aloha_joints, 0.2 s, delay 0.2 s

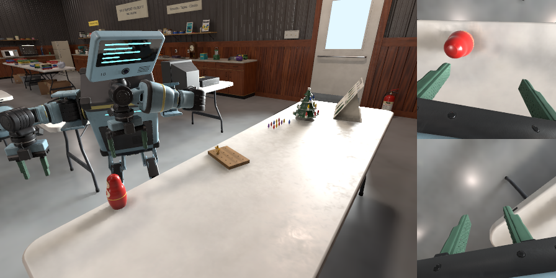R joints 127 66 -80 118 -83 101 -127, 452 -323 165, 0 0 -100, 0 100 0, 53. L joints 134 13 -80 88 -80 102 -85, 502 9 224, 0 -1 -100, -30 95 -1, 110. Torso joints 303. Base. Camera 1350 38 598, -87 29 -39, 33 94 -3
[2.334, 0.219, -1.393, 1.530, -1.402, 1.781, -1.491, 1.00, 2.215, 1.147, -1.394, 2.051, -1.449, 1.760, -2.224, 0.48, 0.303, 0.000, 0.000, 0.000]

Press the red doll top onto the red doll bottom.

[2.346, 0.227, -1.407, 1.536, -1.388, 1.772, -1.492, 1.00, 2.217, 1.146, -1.393, 2.051, -1.447, 1.763, -2.223, 0.48, 0.302, 0.000, 0.000, 0.000]
